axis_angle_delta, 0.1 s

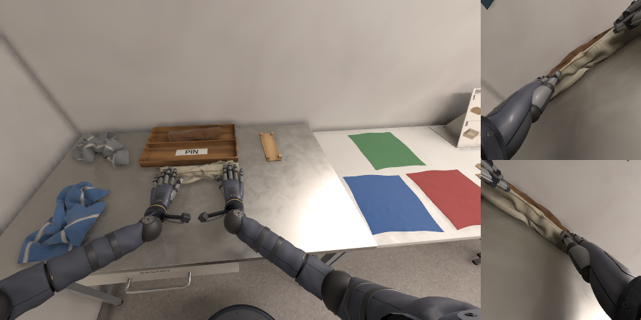R 581 -5 836, 54 0 -84, 84 -1 54, 30, tips 55 104 74, 27 144 97, 4 154 101, -17 145 97, -40 123 85. L 582 220 838, 53 -1 -85, -85 0 -53, 29, tips 56 -104 74, 27 -142 99, 4 -154 101, -17 -143 99, -40 -122 86. Base. Head -6 46. Camera 128 -8 1482, 69 -7 -72, -10 -100 0

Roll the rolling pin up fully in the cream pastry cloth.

right position: 0.1 0.0 -0.3; rotation: -0.16 0.99 0.01 1.4; gripper: 2.6; thumb: 0.0 0.0 0.0; index: 0.0 -0.6 0.5; middle: 0.0 -0.3 0.4; ring: 0.0 0.0 0.0; little: 0.0 0.0 0.0
left position: 0.0 0.0 -0.4; rotation: 0.03 1.00 0.00 1.3; gripper: 2.4; thumb: 0.0 0.0 0.0; index: 0.0 0.4 0.3; middle: 0.0 0.2 0.3; ring: 0.0 0.0 0.1; little: 0.0 0.0 0.0
base: 0.0 0.0 0.0
head: 0.0 0.1
